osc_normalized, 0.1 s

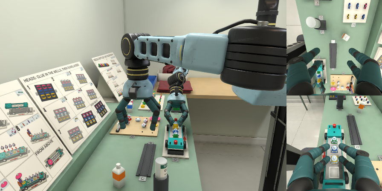R 345 -37 87, -2 74 -67, 100 3 0, 20, tips 19 -18 131, 19 18 131, -19 19 131, -19 -19 131. L 453 258 202, 0 0 -100, 100 2 0, 69, tips 19 43 131, 19 -43 131, -19 -43 131, -19 43 131. Base. Camera 345 814 450, 16 -95 -28, -99 -16 -1

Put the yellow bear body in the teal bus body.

[0.000, 0.003, -0.015, 0.016, 0.013, -0.013, 0.64, 0.000, 0.000, 0.000, 0.000, 0.000, 0.000, 0.000, 0.000, 0.000, 0.000, 0.000, 0.000, 0.000, 0.000, 0.000, 0.000, 0.000, 0.000, -0.24, 0.000, 0.000, 0.000, 0.000, 0.000, 0.000, 0.000, 0.000, 0.000, 0.000, 0.000, 0.000, 0.000, 0.000, 0.000]
